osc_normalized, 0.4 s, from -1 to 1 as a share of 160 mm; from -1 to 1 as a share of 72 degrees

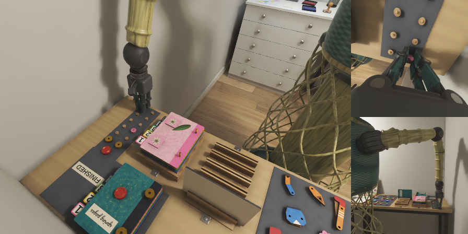R 700 -363 830, 0 0 -100, 56 -83 0, 15. Base. Camera 834 220 1375, -31 -62 -72, -91 42 3

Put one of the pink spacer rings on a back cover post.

[-0.126, 0.273, 0.309, 0.000, 0.000, 0.000, 0.79, 0.000, 0.000, 0.000]
